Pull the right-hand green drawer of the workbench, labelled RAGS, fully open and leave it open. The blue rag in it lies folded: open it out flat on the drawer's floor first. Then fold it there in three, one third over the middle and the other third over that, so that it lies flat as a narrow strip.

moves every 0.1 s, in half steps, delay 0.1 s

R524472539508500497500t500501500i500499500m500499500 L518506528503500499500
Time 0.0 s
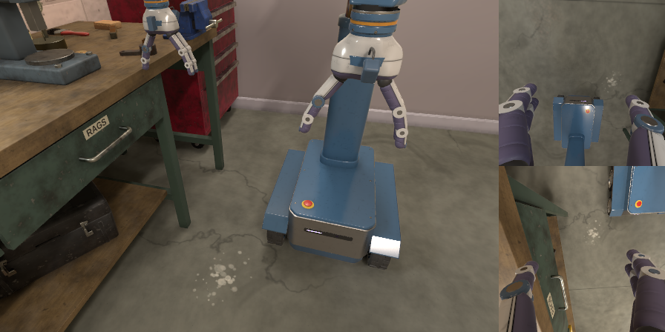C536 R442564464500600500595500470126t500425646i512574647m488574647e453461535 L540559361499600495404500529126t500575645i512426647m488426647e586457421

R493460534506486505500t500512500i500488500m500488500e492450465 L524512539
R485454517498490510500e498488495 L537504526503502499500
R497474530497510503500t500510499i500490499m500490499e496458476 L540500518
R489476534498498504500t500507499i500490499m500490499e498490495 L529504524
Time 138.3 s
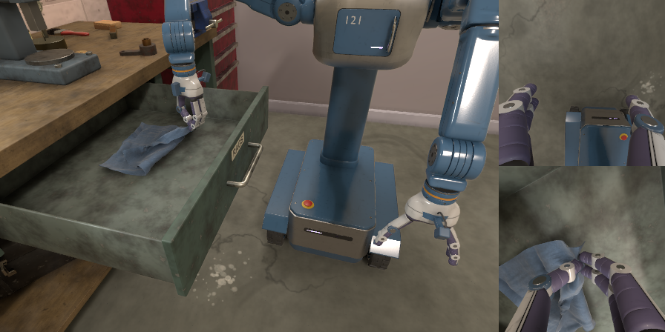C536 R456600447500600501581500441000t500493646i512505647m488505648e456508524 L588636362498600495405499530126t500575645i512426647m488426647e606510412

hold
R495492524506490496500
R489488533510482493500
R484486539512474492500
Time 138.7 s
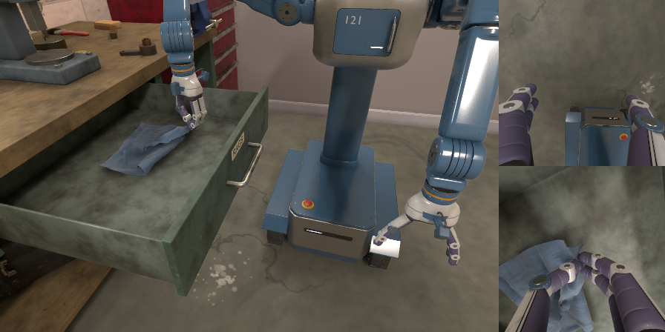C536 R455600449502600504584501446000t500493646i512505647m488505648e456507524 L588636362498600495405499530126t500575645i512426647m488426647e606510412

R483486543514470493500
R475488541514468493500
R466490540512468492500
R456496537508466493500
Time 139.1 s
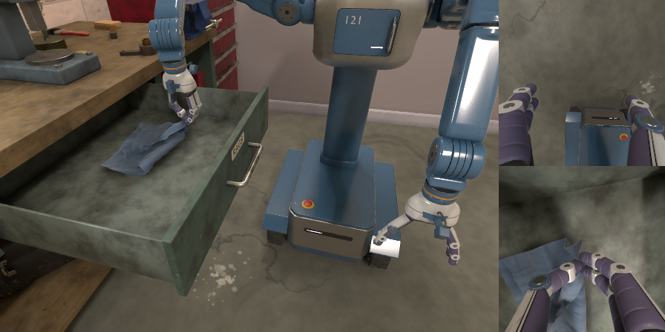C536 R451598454504599513593501464000t500493646i512505647m488505648e456508524 L588636362498600495405499530126t500575645i512426647m488426647e606510412

R451504535505468494500
R452514533502474496500
R460520530499482497500
R469522525496488500500
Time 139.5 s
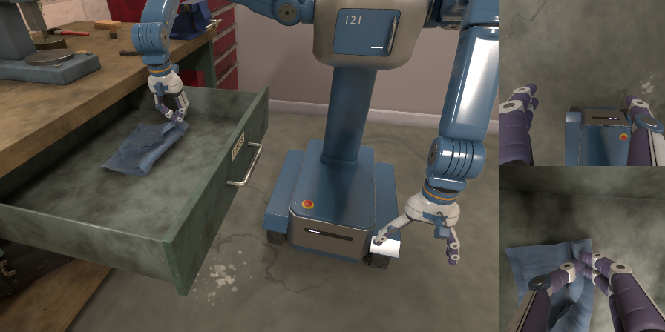C536 R440601458505599516599497485000t500493646i512505647m488505647e454513525 L588636362498600495405499530126t500575645i512426647m488426647e606510412

R476520524496492500500
R486510520
R498500519
R503494517
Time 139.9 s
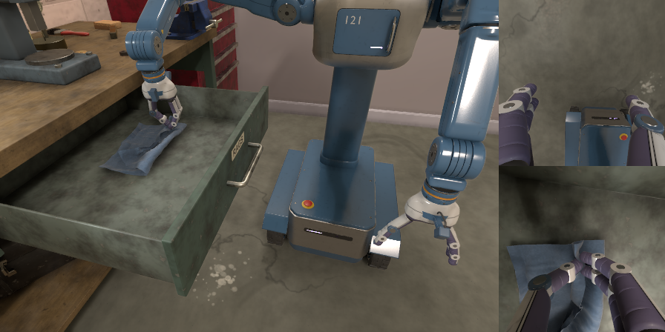C536 R436605459505599514599497489000t500493646i512505647m488505647e454516526 L588636362498600495405499530126t500575645i512426647m488426647e606510412

hold
R501494518500500500500
R490498522500498500500
R478500523500496500500
R471500524500496500500
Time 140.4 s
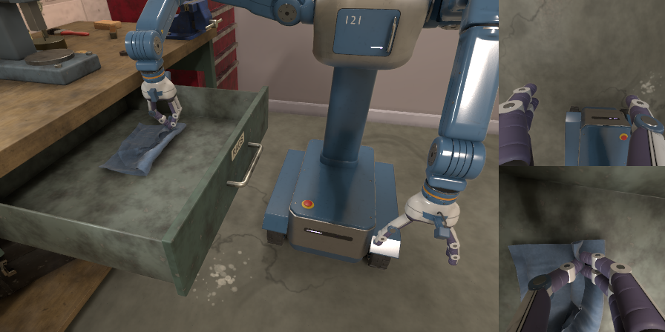C536 R435605459504599514599497489000t500493646i512505647m488505647e454516526 L588636362498600495405499530126t500575645i512426647m488426647e606510412

R474498523498496499500
R484496521
R495494520500498500500
hold
